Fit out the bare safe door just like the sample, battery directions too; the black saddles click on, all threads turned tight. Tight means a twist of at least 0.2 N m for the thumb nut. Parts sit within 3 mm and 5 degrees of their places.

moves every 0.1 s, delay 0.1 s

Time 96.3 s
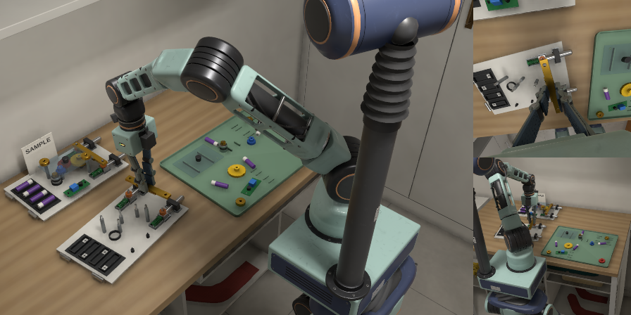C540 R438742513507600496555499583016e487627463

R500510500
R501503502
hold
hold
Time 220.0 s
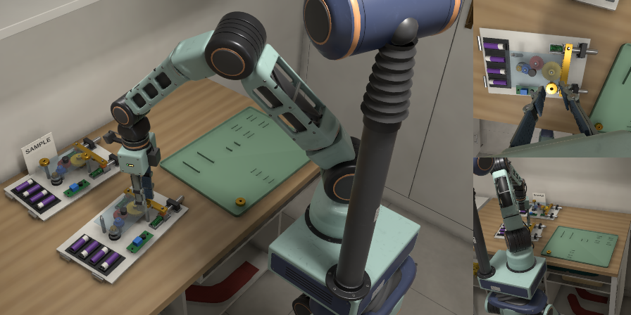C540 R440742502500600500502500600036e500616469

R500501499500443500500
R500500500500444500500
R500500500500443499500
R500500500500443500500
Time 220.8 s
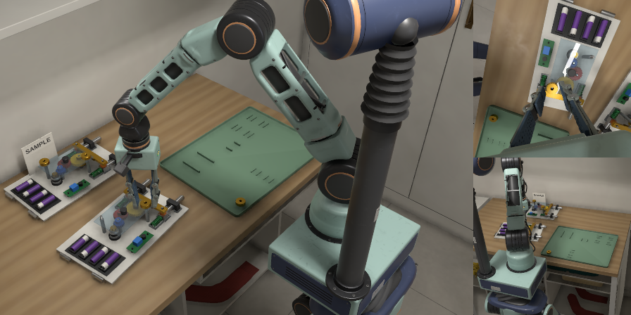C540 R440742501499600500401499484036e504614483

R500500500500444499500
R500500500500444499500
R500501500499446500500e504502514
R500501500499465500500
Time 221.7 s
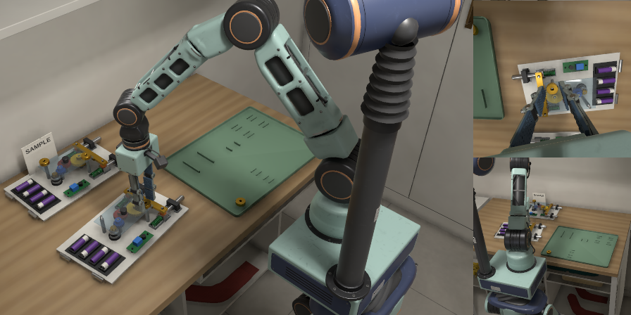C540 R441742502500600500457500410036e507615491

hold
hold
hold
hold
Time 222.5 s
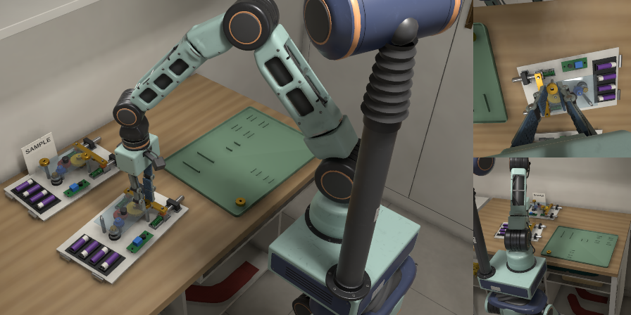C540 R440742502500600500437500422026e506615488

R500500500500557500500
R500500500500556501500
R500500500500556501500
R501500500500557500500e494500481
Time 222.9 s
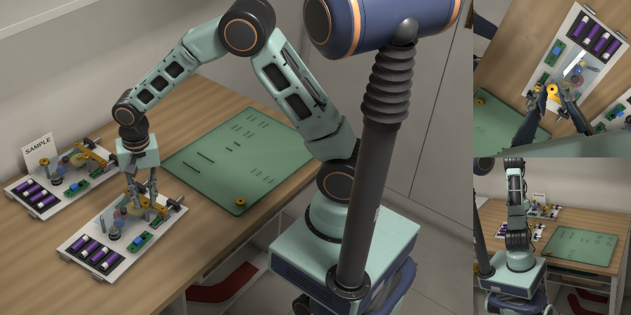C540 R440742501500600500400500497026e504614482

R501500501500558500500
R501500500501557500500
R501500501501556500500
R501499501501556500500
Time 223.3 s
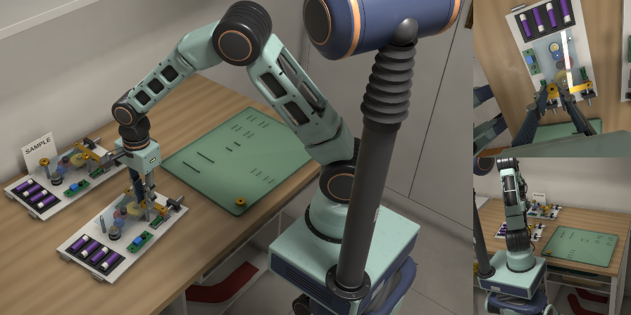C540 R440742501499600500434500575026e501615475

R501499501501558500500
R501499501500557500500
R501499501500557500500e493504480
R501499501501557500500
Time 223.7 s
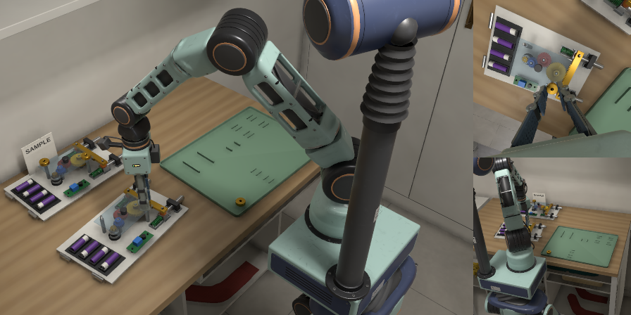C540 R440742501499600499515501599026e499616467

R501499501501557500500
R501499501500557500500
R501499501501557500500
R501499501501557500500
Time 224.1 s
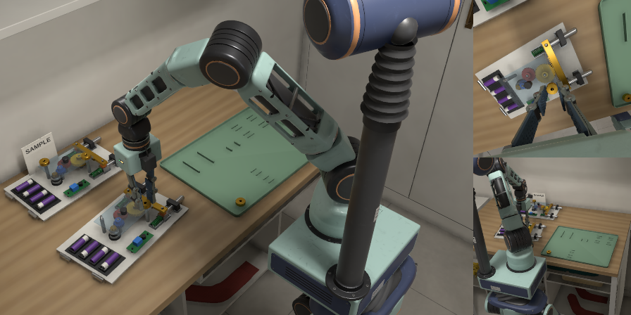C540 R440743501499600499585501553026e496619460

R501498501500557500500
R501498501500556500500e493510479
R501498501501557500500
R501498501501556500500
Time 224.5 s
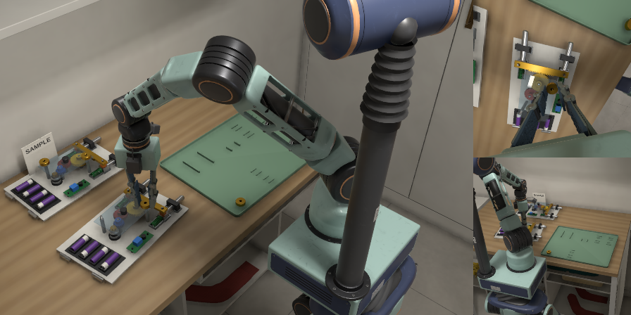C540 R440743501499600499595500469026e493623451

R501498501501557500500
R501498501501557500500
R501498501501556500500
R501498501501556500500e493516480
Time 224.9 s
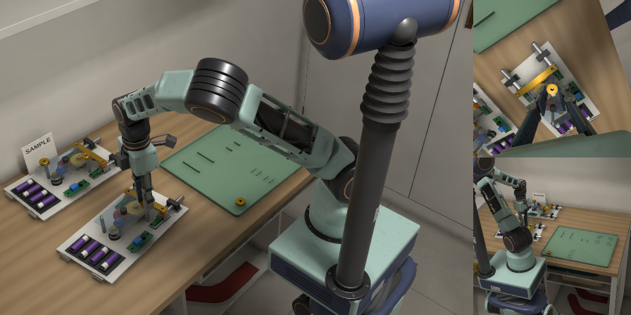C540 R440743501500600499537500407026e490628444

R501497501501557500500
R501497501501557500500
R500497501501554500500
R500497501501536500500
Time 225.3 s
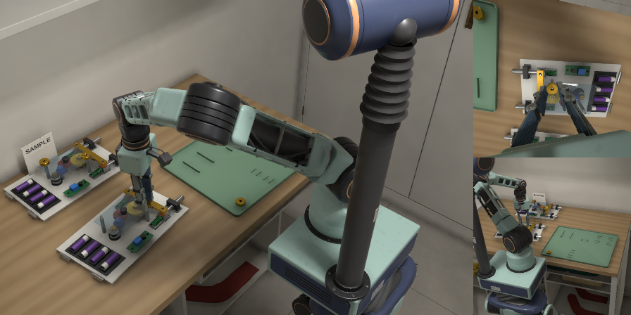C540 R440743501500600499454499411026e487635437

R500497501501513500500
hold
hold
R500500500500500500500
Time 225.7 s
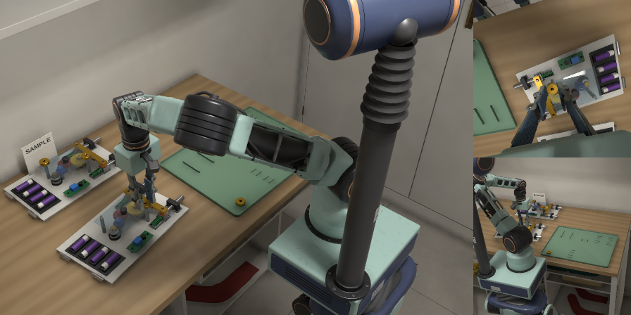C540 R440743501500600499436499423026e487636436

hold
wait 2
R500500500500500500510
R500500500500500500509
hold
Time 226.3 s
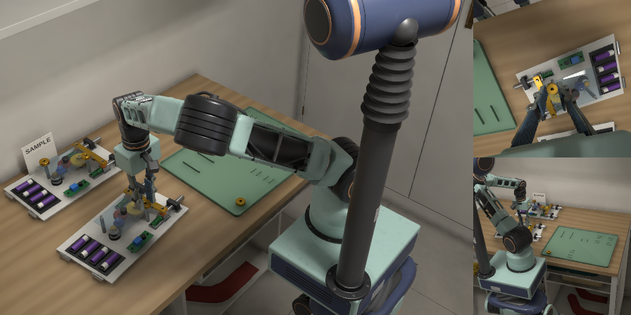C540 R440743501500600500435499424028e487636436

hold
R501500500500499500500
R501499500500482500500
R500498501500459500500
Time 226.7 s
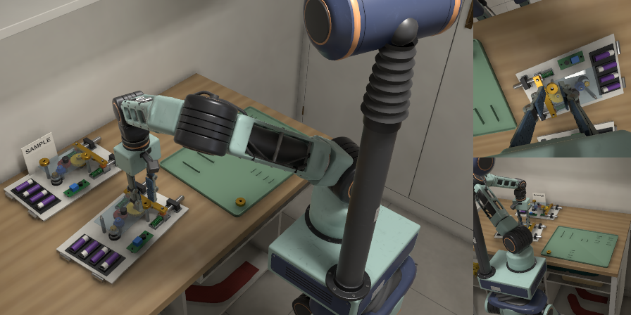C540 R440743501500600500439499421035e487635437

R500498501500447500500
R500499500500443500500e507486514
R500500500500443500500
R500500500500443499500
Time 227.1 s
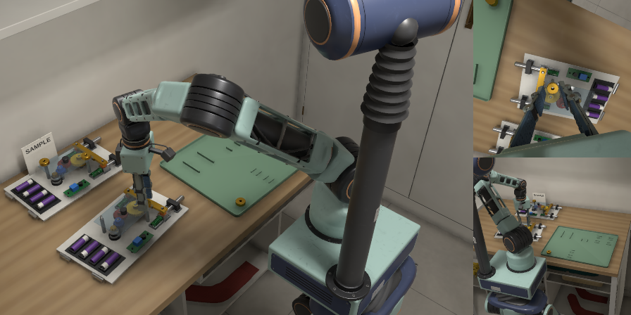C540 R441742501499600500514500401035e490628444

R500500500500443499500
R500500500500442500500
R500500500500443500500e507488517
R500500500500443500500
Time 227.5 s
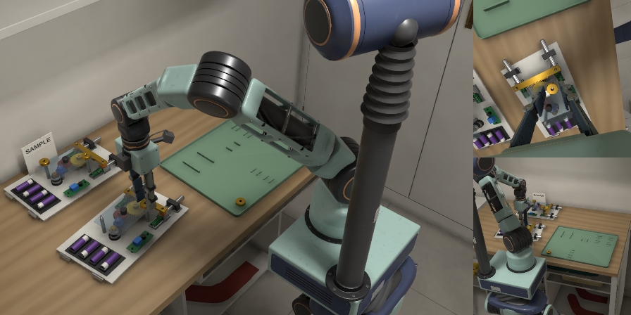C540 R440742502500600500585500447035e494622452

R500501500500442500500
R500500500500444499500
R500500500500443499500e505494516
R500500500499443500500
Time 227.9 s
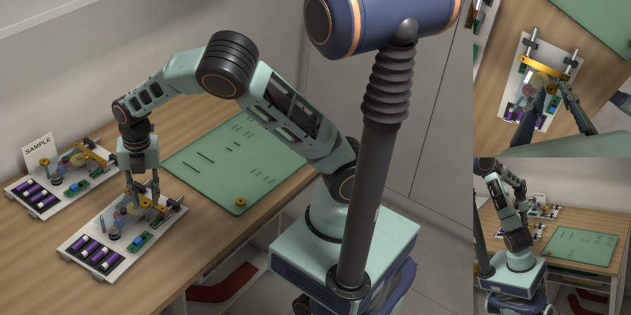C540 R440742502500600500595500531035e496619460

R501500500499443500500
R500500500500443499500
R499500499500444499500
R500500499500443500500e505497514
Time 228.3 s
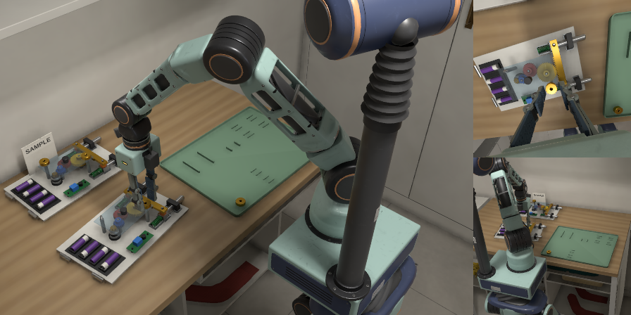C540 R440742501500600500537500593035e499616468

R501500501500444500500
R500500500500444500500
R499501500499445500500
R500501500500444499500
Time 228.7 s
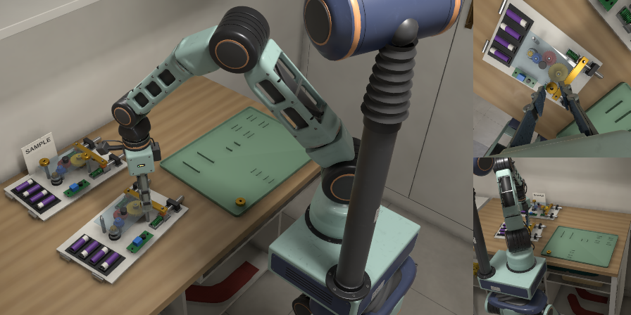C540 R440742502499600500453500589035e502615475

R500500500500443499500
R500500499500443500500e505499514
R500500500499444500500
R500500500500443500500
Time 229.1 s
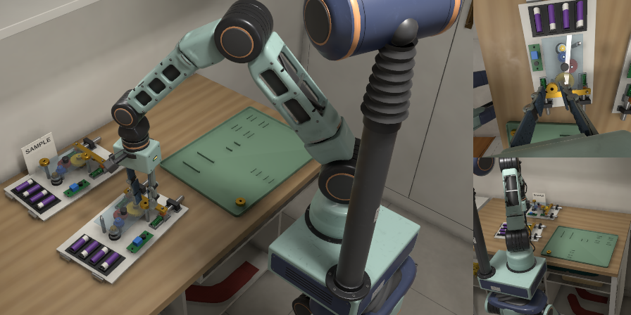C540 R440743501500600500402500522035e504615482

R500500500500443500500
R501500499500444500500e504501514
R500500500500444500500
R500501500500444500500
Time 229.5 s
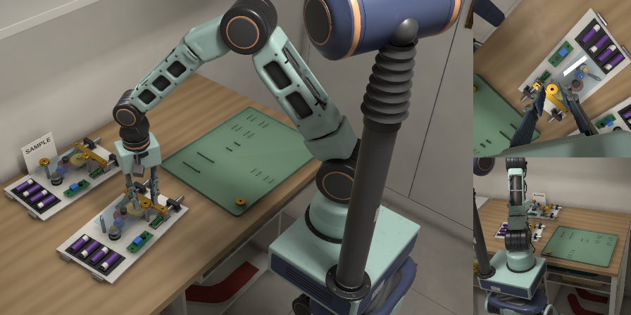C540 R441742501499600500421500439035e506615489

R500501500500461499500
R500500500500484499500
hold
hold
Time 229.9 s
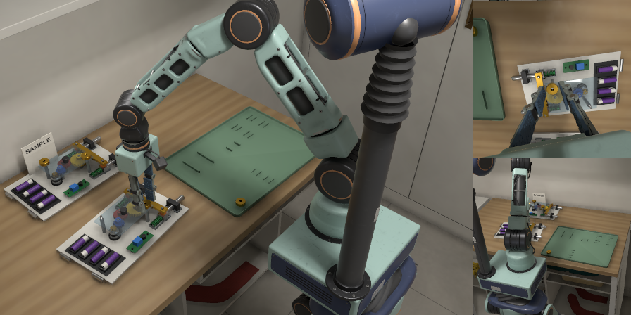C540 R440743501500600500457500410035e507616492

R500500500499501501482
hold
R500500500500500500500
hold
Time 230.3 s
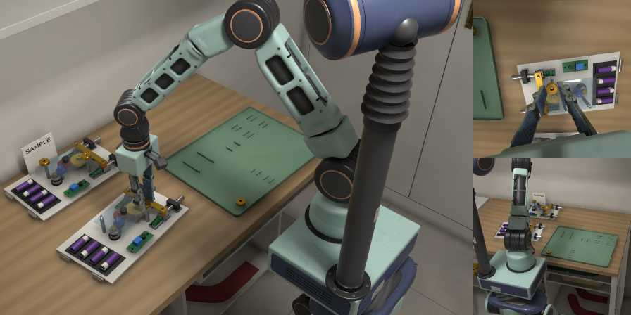C540 R440743502499600500456499410026e507615492

R500500500500501500500
R500500500500518500500
R500500500500541500500
R500500500500553500500e494498482
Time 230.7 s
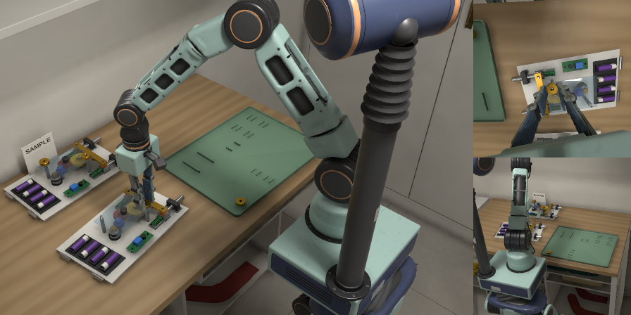C540 R440743502500600500440500420026e506615490

R500500500500556500500
R500500500501558500500
R500500500501557500500
R500500500500557500500
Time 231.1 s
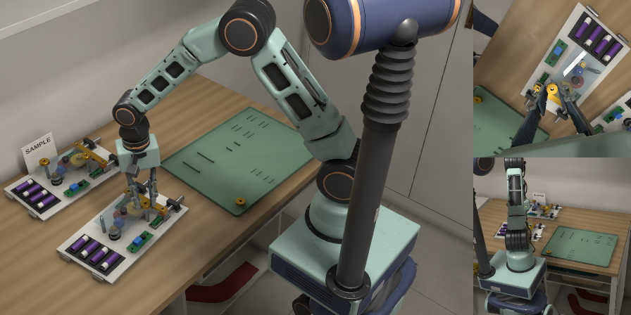C540 R440743501500600500400500494025e504615482

R501500500500557500500
R501500500500556500500e495501481
R501499500501556500500
R501499500501557500500
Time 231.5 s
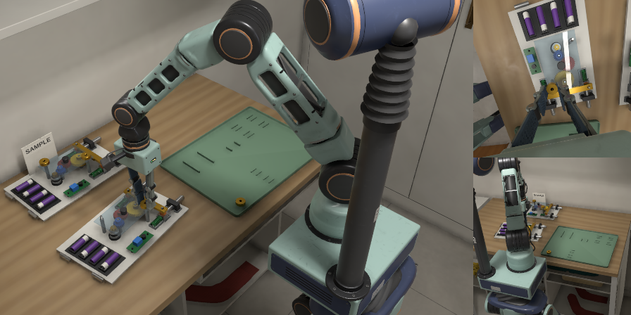C540 R440743501499600499430500572025e501615475

R501499501500558500500
R501499501500558500500
R501499501501556500500
R501499501501557500500
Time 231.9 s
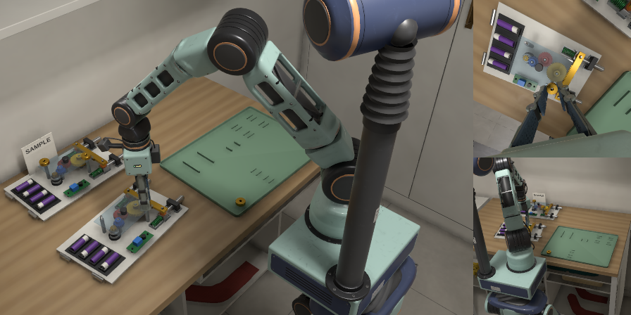C540 R440743501499600499510501600025e499616469

R501499501500558500500e492505480
R501499501500558500500
R501499501501556500500
R501499501501556500500
